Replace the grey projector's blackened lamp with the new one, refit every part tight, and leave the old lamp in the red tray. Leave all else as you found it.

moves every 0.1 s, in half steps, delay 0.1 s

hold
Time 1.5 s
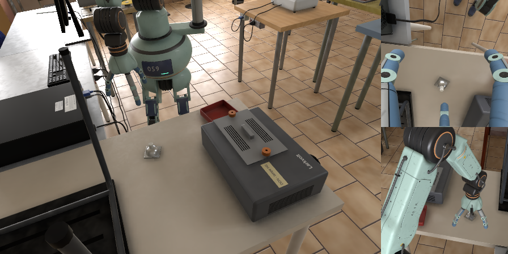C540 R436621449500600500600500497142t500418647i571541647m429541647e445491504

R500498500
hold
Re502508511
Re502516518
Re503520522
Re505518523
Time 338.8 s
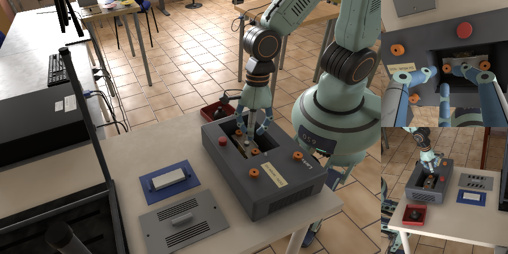C540 R534627391496598482521519596032t500476647i521512646m479512647e603513427

R464500504502394501500
R465500502502396501500
R465500502503396503500
R465502502503396503500
R465502502501396503500
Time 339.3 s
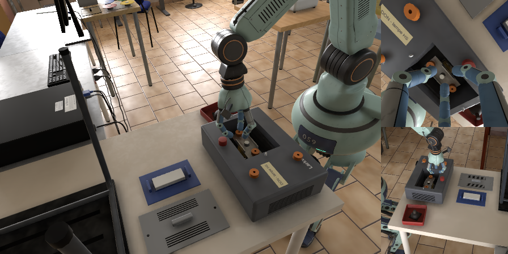C540 R525627392511599487438517577032t500476647i521512646m479512647e589518422

R467500503501396503500
R467500503501396503500
R470500502501400503500
R474502501499420502500
R482504502499444502500
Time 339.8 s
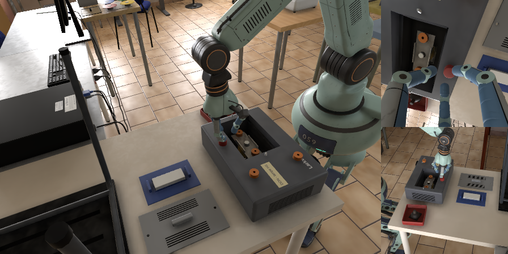C540 R515627393514599503402515484032t500476647i521512646m479512647e579523418

R491504501499470502500
hold
hold
R500508500
R500518500
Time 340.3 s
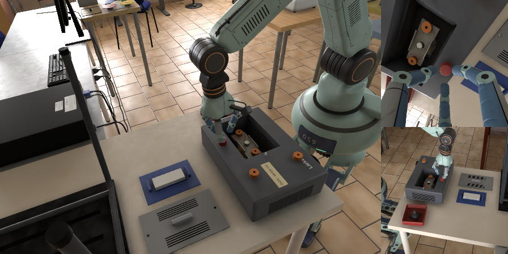C540 R514628393513599505407514465032t500476647i521512646m479512647e577524417

R500524500
R500524500
R500522500
R500518500
R500510500
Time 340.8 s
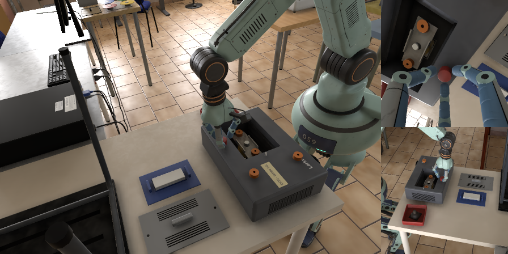C540 R514634393513599505407514465032t500476647i521512646m479512647e575526416

hold
hold
Rt500506500i496498500m504497500
hold
Rt500506500i496498500m505497500
Rt500506500i496498500m505497500
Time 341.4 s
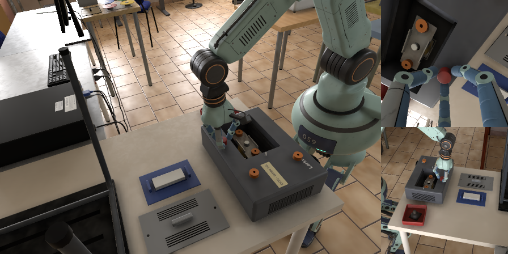C540 R514635393513599505407514465026t500480647i519511646m482511647e575526416

Rt500502499i499500499m502499499
Rt500505497i493496497m507496496
Rt500509495i488493494m512493493
Rt500511495i486492493m514492492
hold
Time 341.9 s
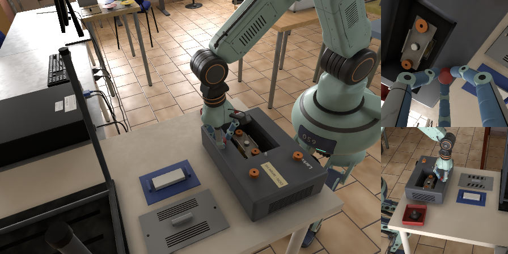C540 R514635393513599505407514465021t500483646i517510646m484509646e575526416

Rm513493494
hold
hold
R500490500
R502478501
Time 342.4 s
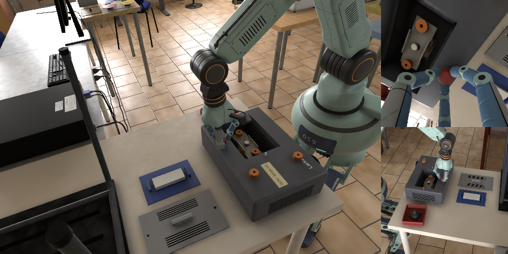C540 R514635393513599505407514465020t500483646i517510646m484509646e575526416

R508472503
R519476507
R541486517
R561496524
R575506529
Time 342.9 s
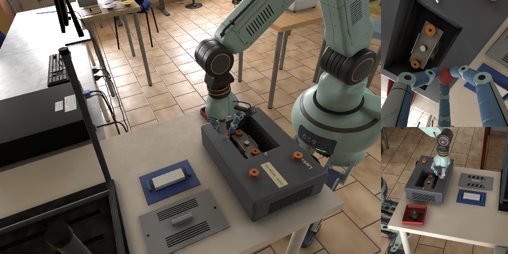C540 R517630394513599505407514465020t500483646i517510646m484509646e581522418

R575516529
R553536519
R528550510i487491493
R509546503
R502530501
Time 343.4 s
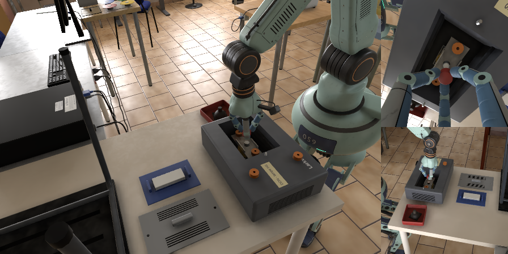C540 R534637401513599505407514465020t500483646i517510646m484509646e589518421

R500514500
R500504500
hold
hold
R501506503496500501500
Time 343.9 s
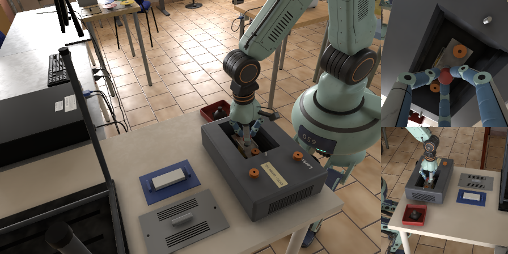C540 R534641401513599505407514465020t500483646i517509646m485509646e586519420

R501514503493500502500
R501518503496500501500
R500518500
R500516500i486492492m512493494
R500512500
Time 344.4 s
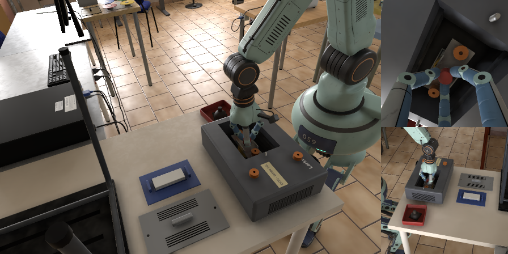C540 R535645401513599502407512465020t500483646i517509646m485509646e585520420

R500508500
hold
hold
hold
Rt500505498i493496497m506497497
Rt500501500i500499500m501500500
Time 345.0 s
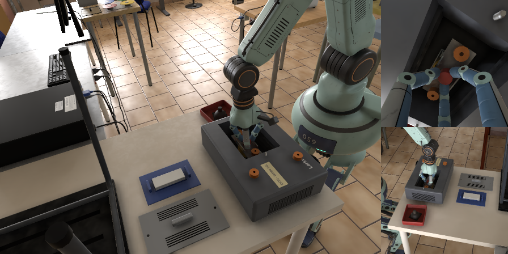C540 R535646401513599502407512465020t500483646i516509646m484509646e584521419

R500498500t500498500i502501500m498501500
Rt500496500i503501500m497502500
hold
hold
Rt500498500i499500500
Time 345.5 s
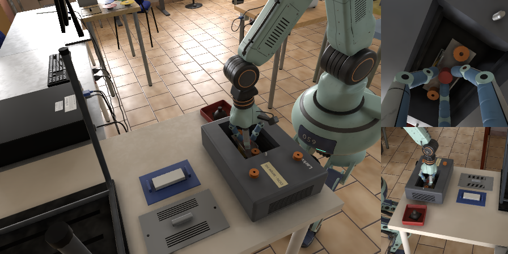C540 R535646401513599502407512465027t500479647i520511646m481511646e584521419

Rt500498500i499500500
Ri500500501
hold
R500496500499500502500m499500500
R498490499499500504500
R498486499499500508500
R500482500500500513500
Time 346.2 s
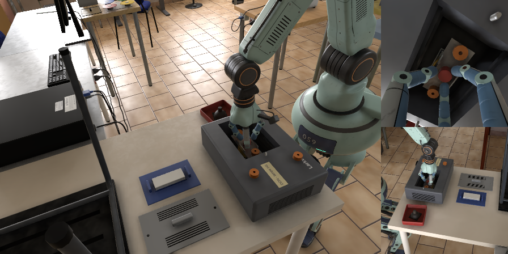C540 R534644401510599501407510465029t500477647i520511647m480511646e585520420

R503484499499500515500t500512500i489494500m510495500
R503490499498500512500
R500496500499500508500i494497499m510495500
R500502500i495498499m505497500
R500502500t500502499i495497498m503498499
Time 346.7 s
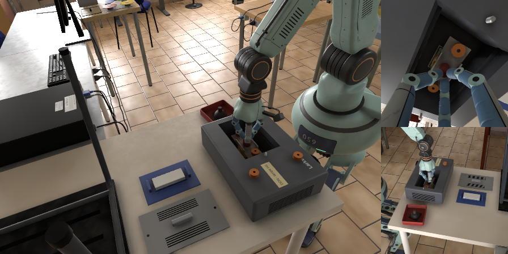C540 R534642401500600501406500465008t500489647i511506647m489507647e592517422

Rt500505497i491495496m506496496
R500502500t500501500i499499500m501499500
R500504500t500499501i502501501
R500510500
R500516500
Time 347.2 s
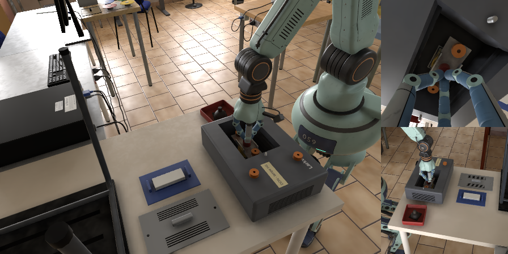C540 R534643401500600501406500465003t500490646i508505646m491505646e591517422

R500518500
R500522500m498501501
R500524500
Rt500497502i502501502m497501502
Ri503501502
Rt500500501i499499500m501499500
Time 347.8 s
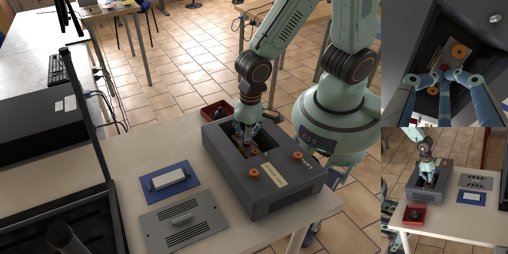C540 R534644401500600500406500465001t500491645i508505645m493505645e590518421

Rt500504499i494496497m506496497
R500518500t500507497i490494494m510494494
R500506500
R498498499501500498500t500504497i493496495m507496495
R498492499502500494500t500496500i501501499m499501499
R498490499503500491500t500488501i510506501m489506501
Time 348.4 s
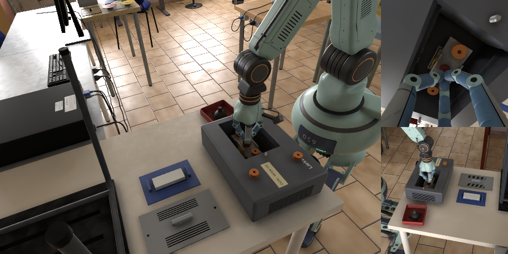C540 R534643401501600501406502465000t500492645i506503644m494504644e590518421

R498494499505500487500t500485502i513508502m486508502
R498498499506500483500
R498500499506500483500
R498504499505500487500i503502501
R498512499
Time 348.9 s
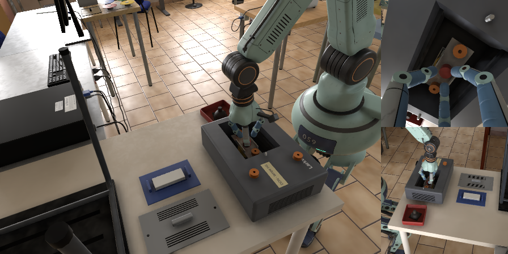C540 R534642401514599505407515465028t500477646i518511646m481511646e585520419

R499518497
R501518498
R500514500
hold
hold
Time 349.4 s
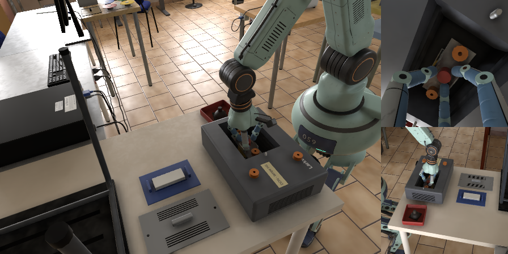C540 R534646401516598506408518465030t500477646i520512647m480512646e581522418

Rt500505500i496497500m504498500
hold
Ri495497500
Rt500499500i495497500m504498500
Rt500503499i496498498m503498499
Rt500507497i492495495m507496496
Rt500509497i491495495m508495496
hold
